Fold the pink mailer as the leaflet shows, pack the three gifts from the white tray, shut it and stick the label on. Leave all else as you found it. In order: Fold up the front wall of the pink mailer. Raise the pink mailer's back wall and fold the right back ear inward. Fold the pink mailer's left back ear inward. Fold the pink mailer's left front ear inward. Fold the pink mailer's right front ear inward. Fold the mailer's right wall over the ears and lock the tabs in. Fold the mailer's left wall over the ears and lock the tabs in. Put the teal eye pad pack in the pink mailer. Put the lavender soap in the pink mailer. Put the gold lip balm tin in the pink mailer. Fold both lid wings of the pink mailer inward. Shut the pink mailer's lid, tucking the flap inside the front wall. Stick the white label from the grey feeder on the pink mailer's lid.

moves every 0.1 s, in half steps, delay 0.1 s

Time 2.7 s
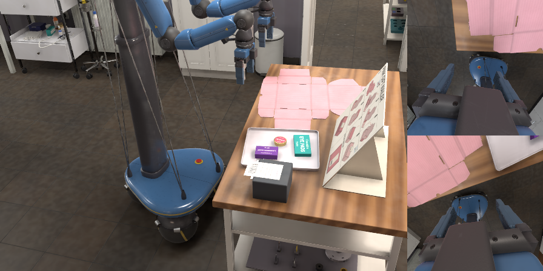C535 R523707646500600500457500410094e451671671 L554715750500600500457500410094e481676774

hold
B502498503
B509495512
B517490523
B523486532
B527484537
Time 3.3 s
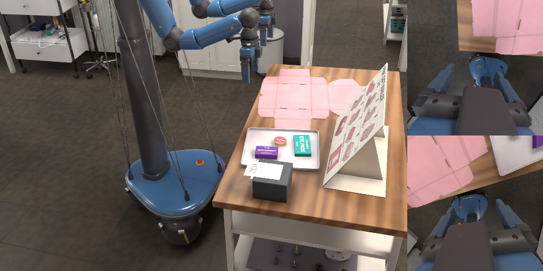C535 R533706647500600500463500407094e459671666 L557715752500600500463500407094e482676771

B528484538
B526485535
B520488528
B512493519
B504497508
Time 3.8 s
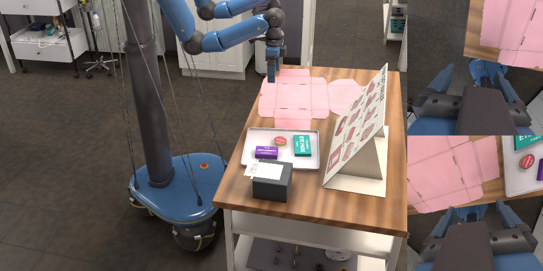C535 R553707647500600500474500403094e476671659 L564715755500600500474500404094e487676766

hold
hold
hold
hold
hold
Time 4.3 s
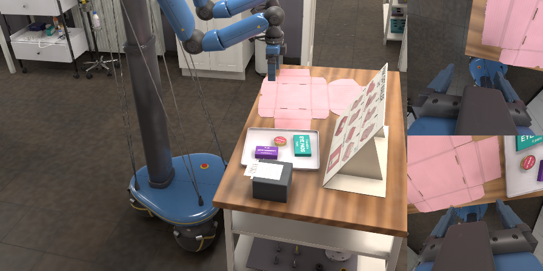C535 R552706648500600500474500403094e476671659 L563715756500600500474500403094e486676766

hold
hold
hold
R497500501 L497500501
R500510500e500510500 L500510500e500510500
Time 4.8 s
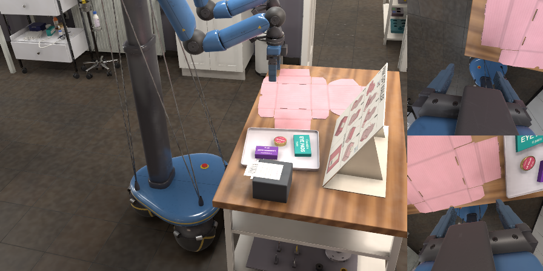C535 R552707648500600500474500403094e476671659 L563715756500600500474500403094e487676766

R500526500e500526500 L500526500e500526500
R501540498e500538500 L501540498e500538500
R501548498e497542501 L501548498e497542501
R500548500e497542501 L500548500e497542501
R499542502e500540500 L499542502e500540500
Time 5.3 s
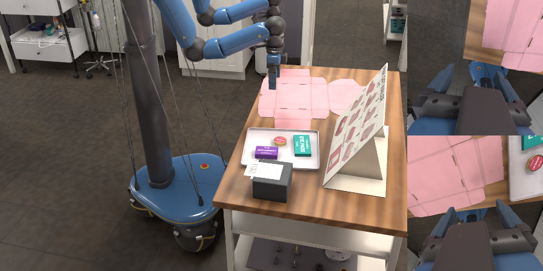C535 R552718648500600500474500403094e476681659 L564726755500600500474500403094e486686766

R499538502e500540500 L499538502e500540500
R500536500e500540500 L500536500e500540500
R500532500e502540501 L500532500e502540501
R500520500e503532499 L500520500e503534499
hold
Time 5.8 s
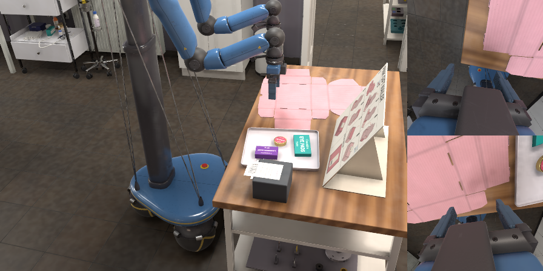C535 R552727648500600500474500403094e476690659 L563735756500600500474500403094e486695766

hold
hold
hold
hold
R494516490500498500460 L538508477499498497460
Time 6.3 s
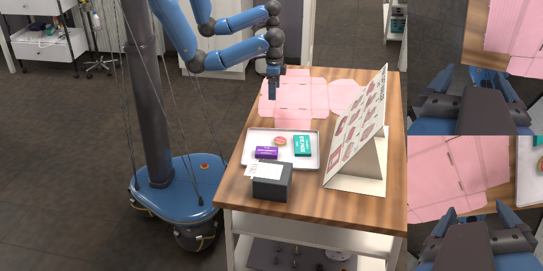C535 R552727648500600500474500403094e476692659 L563735756500600500474500403094e487697766

R488528480500496500460 L572516455499496497460
R486532476499496497460 L586516447499496497460
R486534476499496497500 L584516446498496495500
R485532478500494500460 L583514448498494495500
R484530480500494500460 L582514449498494495460
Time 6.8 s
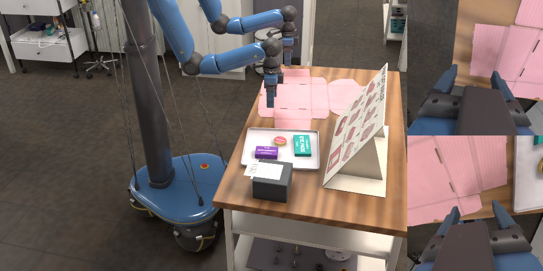C535 R548736642501600500478500402062e471693658 L585740742503600500478500402065e506691760

R484532480500496500460 L582514449497496496460
R485532478499496502460 L582516449499496497460
R487530477499496502466 L581514451499496497463
R486530479500496500500 L578514454499496497500
R491518488 L551508469
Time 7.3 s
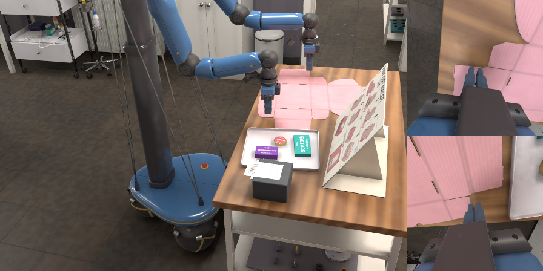C535 R545744636500600500482500402000e468694657 L605745729504600499482500402001e524680753

R496506495 L517500489
hold
hold
R499498502
hold
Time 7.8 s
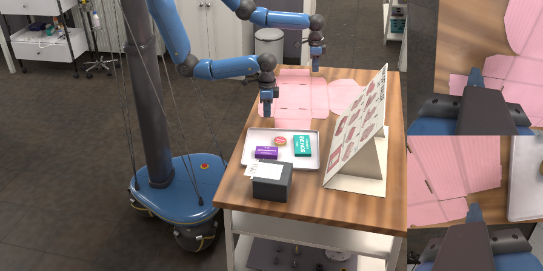C535 R544745635500600500483500402000e467695657 L610745727505600499483500402000e531673750

R502506501 L501508498
R504524502 L499524497
R504532505 L497530496
R506522506 L496522495
R509510505500500500500 L494510494
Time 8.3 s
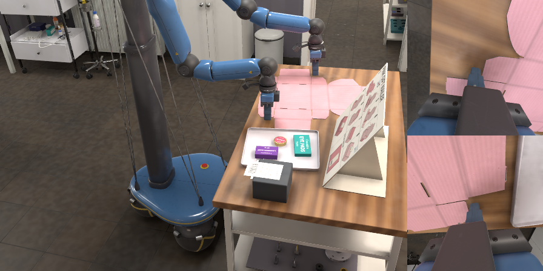C535 R545751636500600500483500402000e467694657 L609750726505600499482500402000e532672749

R511502508 L486504492
R509502516 L485502494
R494502524500504500500 L490502506500504500500
R475502537500506500500 L491502520499506502500
R459502555500508500500 L486502533499508502500
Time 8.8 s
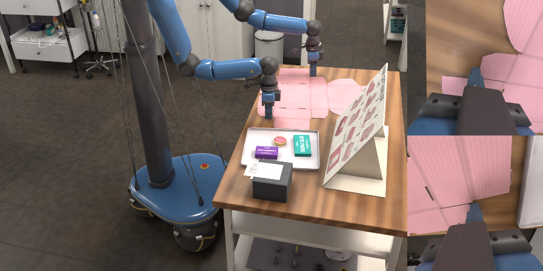C535 R544751641500600499480499402000e466695659 L607751726506600499480500402000e529676750

R455502562502510501500 L485502540500510500500
R460502553502510501500 L486502533502510501500
R474502536 L492502523502506501500
R490502515 L497502510
R498502504
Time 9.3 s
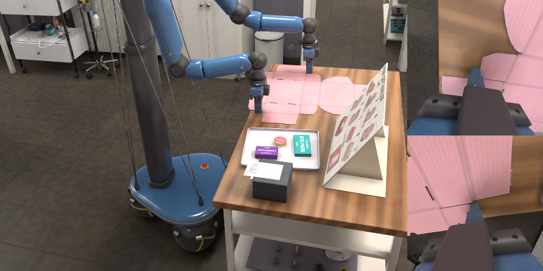C535 R536751652500600500474500403000e457697662 L604751733505600498474500403000e525679754

hold
hold
R496498498 L504498502
R493492496499502497500 L509490505499500497500
R493476496494502481500 L511470504496500486500
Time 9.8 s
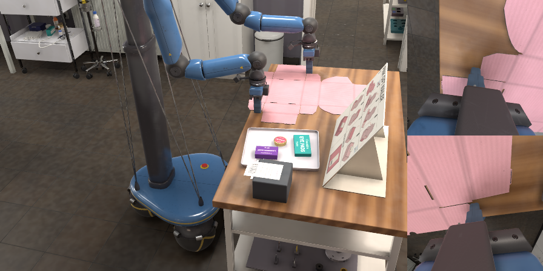C535 R535751652500600500474500403000e457697662 L604750734505600499474500403000e525679754

R493464501490494467540 L505456498494500478540
R497472530487464470540 L486468472496500486540
R505490562481436480540 L470490442500500500540
R512500575478424486540 L465502431503500506540
R514504574480422491540 L467506427502500508540
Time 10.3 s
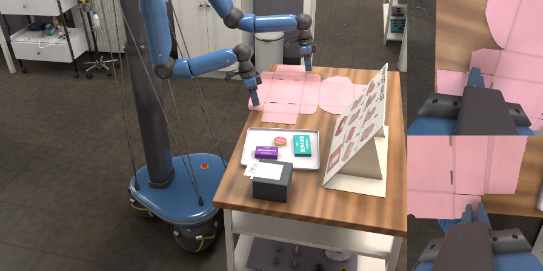C535 R536745663526596492514489402029e442698664 L600744724513599497474500403010e517684752

R514504574485422499540 L467506427501500510540
R512502575487422507540 L465504431502500513540
R512500575490422518532 L462502431504500514539
R510500574492424527500 L463502430504502514500
R510500574490426531500 L463504430503502515500
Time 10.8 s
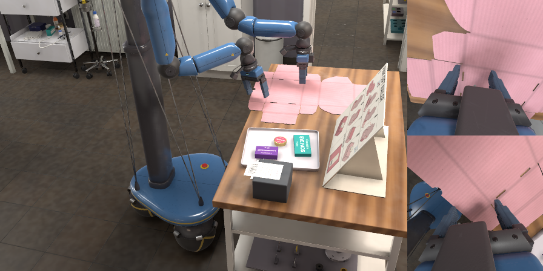C535 R539746684518598499579485440090e452698666 L590745704502600500474501404078e519680742

R511502568491430529500 L467502436503500515500
R507500541497458519500 L480500462
R501498514501486507500 L493500487
hold
hold
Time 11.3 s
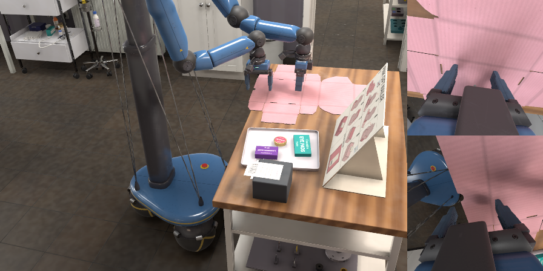C535 R541746693504600499596496471090e463696670 L586746695495600502474500404078e521676736

L500498500
hold
L503500499
L503500499
hold
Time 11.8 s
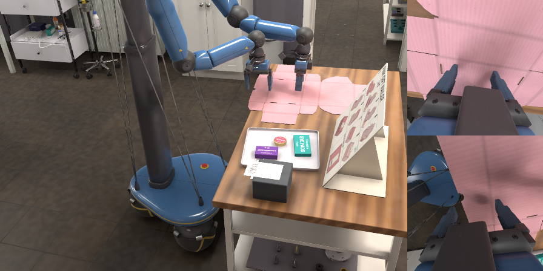C535 R541746693504600499595496471090e463696670 L586746695495600501474500404078e522676736

hold
R505514496 L500512500
R511526492498498499500 L503524499
R512522495 L503522499
R511514497 L500516500
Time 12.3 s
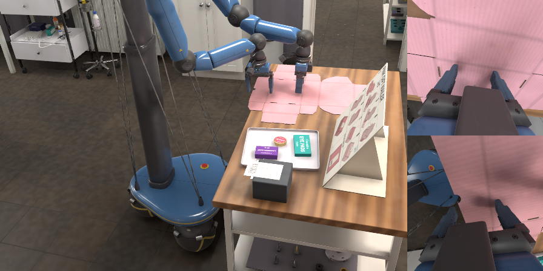C535 R543750692504600498596496471090e464695670 L586750695495600502474500404078e523675736

R510508499 L499514502
R510502499 L499518502
R511502497
R514502496504500500500 L497518501
R513500498523500495500
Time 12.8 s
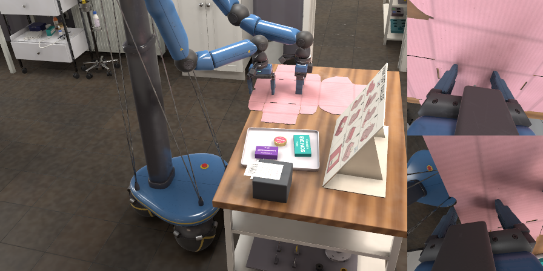C535 R544751692504600500596496471090e465695670 L586750695497600501474500404078e523675735

R513498498542498489500
R510498499552498485500
R510496499549498481500
R511488501523492467500
R510476503496490450500
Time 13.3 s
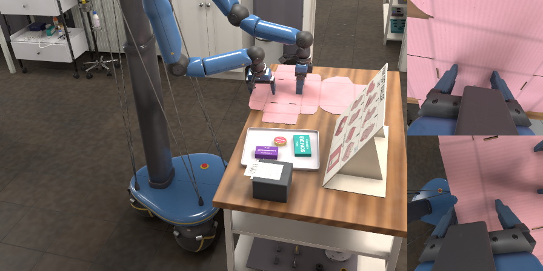C535 R545749692522591536596487474091e453697664 L587750694497600501474500403078e523675736

R505470503484494441500
R502470501485498439500
R499468502487500440500 L494518503
R499466502487502445465
R505460498492502464500
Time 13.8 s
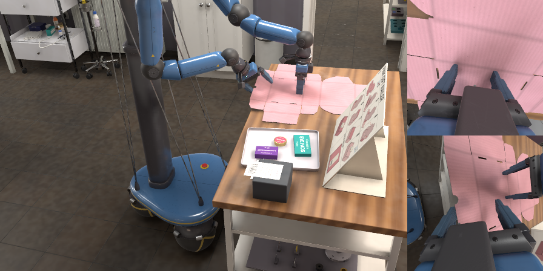C535 R544741693567571524575436482090e428696660 L587750694497600501474500403078e523674735

R515456494500500484460
R531462490504498497460
R543476487506498506465
R553490486508498511500
R556498485507498513500
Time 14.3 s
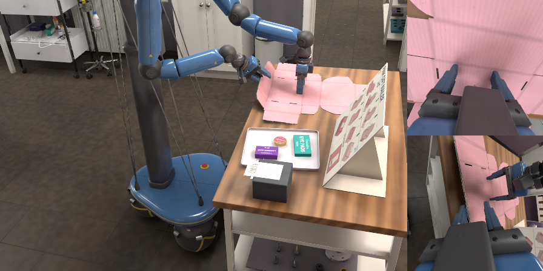C535 R551733690568568527574435481035e433697662 L587750694496600501474500403078e524674735

R553506486505498512500
R551514487505498512500
R548522487506498510500
R543524487505498507500
R527518492
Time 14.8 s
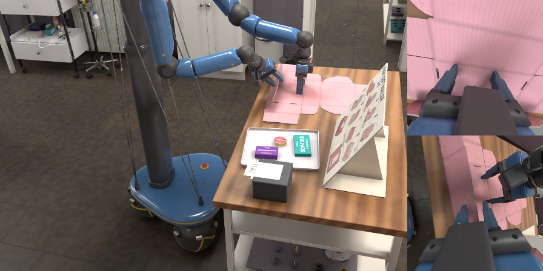C535 R563736687560573533580444479035e449698664 L587750694497600501474500403078e523675735

hold
hold
R508502498
hold
hold
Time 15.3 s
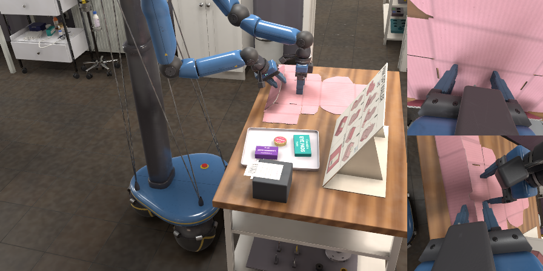C535 R564737687560573533580444479035e450698664 L587750694497600501474500403078e523675735

R484476500502506505527
R466448495505514512500
R478452477509532525500
R501468457515550540500
R515484447516558545500
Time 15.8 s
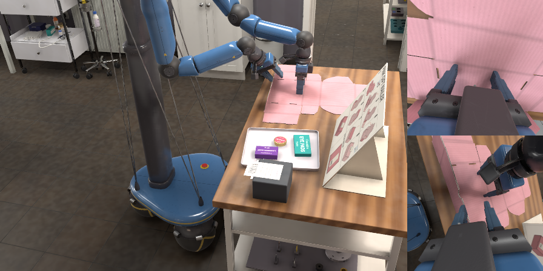C535 R560727683555579526581457461049e448698664 L587750694497600501474500403078e523675735

R523498442516560545500
R531510439514562544500
R541520438514564542500
R548528437513564539500
R551534437511564538500
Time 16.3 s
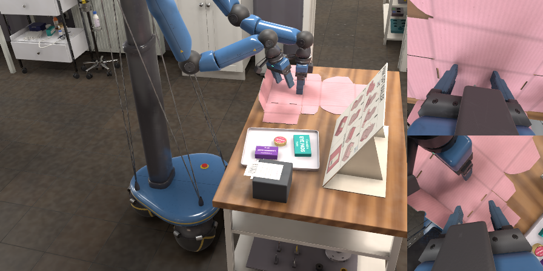C535 R569730665528595513547499412062e475692662 L587750694497600501474500403078e523675735

R552542438506566535500
R549546440502566530500
R541546450500558525500
R536544458498546520500
R535542462498540517500
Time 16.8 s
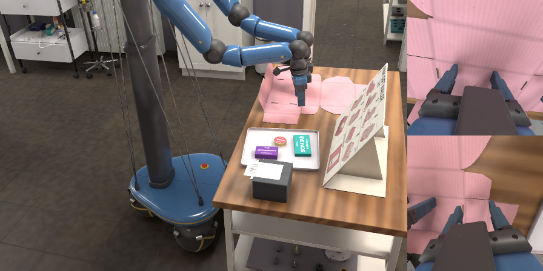C535 R581742650506600507491507401062e499679656 L587750694497600501474500403078e523675735

R523528474499528511500
R509512491500512504500
hold
hold
hold
